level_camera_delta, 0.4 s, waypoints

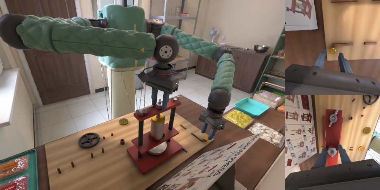R 74 299 467, 0 100 1, -76 -1 65, 36. L 343 518 539, 0 100 0, -33 0 95, 39. Base. Camera 571, 1 49 87, 100 -3 0

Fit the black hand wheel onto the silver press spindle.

R500451500 L500500500 B500500500
